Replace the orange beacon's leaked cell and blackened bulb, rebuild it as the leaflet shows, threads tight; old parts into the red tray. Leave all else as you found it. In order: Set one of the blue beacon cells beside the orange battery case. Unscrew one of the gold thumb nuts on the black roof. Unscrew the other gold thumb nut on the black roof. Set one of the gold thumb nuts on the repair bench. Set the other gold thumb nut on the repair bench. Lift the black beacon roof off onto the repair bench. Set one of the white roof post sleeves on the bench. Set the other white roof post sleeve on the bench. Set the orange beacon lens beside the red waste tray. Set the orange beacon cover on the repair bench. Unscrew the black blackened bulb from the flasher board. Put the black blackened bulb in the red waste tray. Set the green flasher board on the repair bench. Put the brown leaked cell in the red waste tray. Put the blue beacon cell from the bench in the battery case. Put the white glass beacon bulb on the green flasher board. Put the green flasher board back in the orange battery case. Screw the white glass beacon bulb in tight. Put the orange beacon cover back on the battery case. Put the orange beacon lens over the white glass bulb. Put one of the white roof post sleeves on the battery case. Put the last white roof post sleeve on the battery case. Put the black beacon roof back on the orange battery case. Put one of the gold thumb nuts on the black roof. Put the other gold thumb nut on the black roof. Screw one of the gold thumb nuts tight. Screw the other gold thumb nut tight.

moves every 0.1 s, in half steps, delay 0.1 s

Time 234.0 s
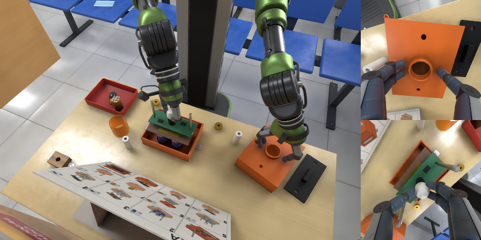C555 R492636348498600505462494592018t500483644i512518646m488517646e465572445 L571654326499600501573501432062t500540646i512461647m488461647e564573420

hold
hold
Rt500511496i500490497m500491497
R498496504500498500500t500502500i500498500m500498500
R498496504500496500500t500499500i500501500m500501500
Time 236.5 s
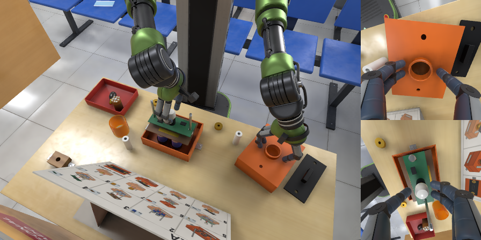C555 R492636349497600495448494415032t500476646i512525646m488525647e468561420 L571654326499600501573501432062t500540646i512461647m488461647e564573420

R498498504500504500500t500503500i500497500m500497500
R498500504500504500500t500504500i500496500m500496500
R498500504499514502500t500502501i500497501m500497501
R499500502499552502500i500496501m500496501
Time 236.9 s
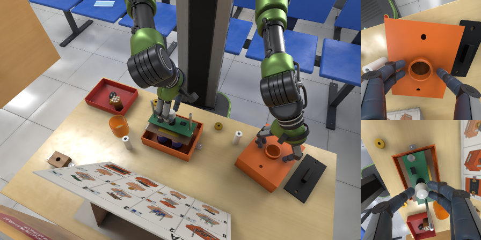C555 R492636349496600495444494417023t500480645i512520646m488521647e468561420 L571654326499600501573501432062t500540646i512461647m488461647e564573420

R500500500499598502500t500499500i500496500m500496500
R500500500500632500500t500510496i500493498m500492497
R499500502498648499500t500522490i500485494m500484493
R501500503499654497500t500529485i500481492m500479491
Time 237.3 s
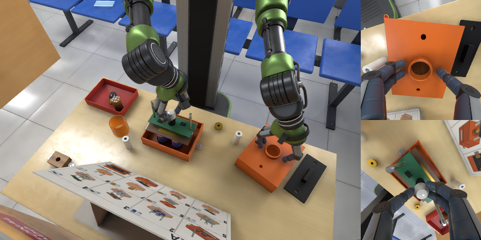C555 R492637348493600498407493463019t500482644i512517646m488518646e466566427 L571654326499600501573501432062t500540646i512461647m488461647e564573420

R501498503497656496500t500525488i500483493m500481492
R499498502496656498500m500480492
R499498502496654498500t500523490
R500498500498650499500
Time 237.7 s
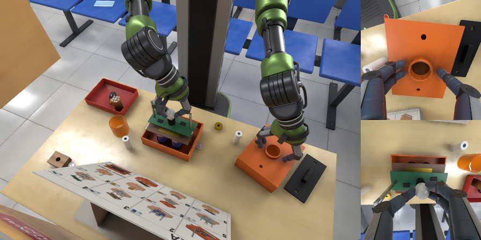C555 R492637348494600504412493547017t500483644i512517646m488518646e464571439 L571654326499600501573501432062t500540646i512461647m488461647e564573420

R500500500496642498500
R500498500496608500500
R500498500
Rt500521490m500481492
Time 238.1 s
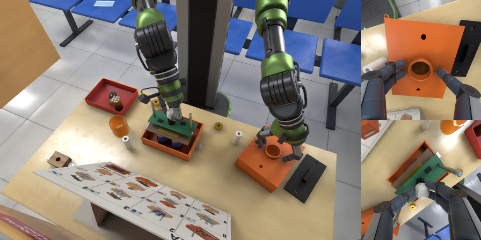C555 R492637348498600506458494591017t500483644i512517646m488519646e465572445 L571654326499600501573501432062t500540646i512461647m488461647e564573420

R500498500497508501500t500517493i500487495m500484494
Rt500514495i500490496m500487495
hold
R498498504500500500500
